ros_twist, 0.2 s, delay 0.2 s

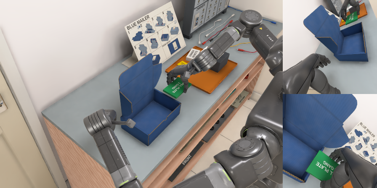R 461 -78 130, 0 0 -100, 100 -3 0, 74, tips 15 3 124, 21 92 125, 4 92 125, -13 92 122, -28 89 109. L 514 318 143, 4 -6 -100, -60 80 -7, 85, tips 15 4 125, 21 -97 126, 4 -97 125, -13 -97 122, -27 -96 107. Base. Camera 28 738 952, 45 -56 -69, -78 -63 0

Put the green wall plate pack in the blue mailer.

right_twist: {linear: {x: 0.022, y: 0.213, z: -0.011}, angular: {x: 0.00, y: 0.00, z: 0.00}}
right_gripper: {position: 0.059}
right_thumb: {thumb_x: 0.000, thumb_y: 0.000, thumb_z: 0.000}
right_index: {index_x: 0.000, index_y: 0.000, index_z: 0.000}
right_middle: {middle_x: 0.000, middle_y: 0.000, middle_z: 0.000}
right_ring: {ring_x: 0.000, ring_y: 0.000, ring_z: 0.000}
right_little: {little_x: 0.000, little_y: 0.000, little_z: 0.000}
left_twist: {linear: {x: 0.000, y: 0.000, z: 0.000}, angular: {x: 0.00, y: 0.00, z: 0.00}}
left_gripper: {position: 0.085}
left_thumb: {thumb_x: 0.000, thumb_y: 0.000, thumb_z: 0.000}
left_index: {index_x: 0.000, index_y: 0.000, index_z: 0.000}
left_middle: {middle_x: 0.000, middle_y: 0.000, middle_z: 0.000}
left_ring: {ring_x: 0.000, ring_y: 0.000, ring_z: 0.000}
left_little: {little_x: 0.000, little_y: 0.000, little_z: 0.000}
cmd_vel: {linear: {x: 0.000, y: 0.000}, angular: {z: 0.00}}
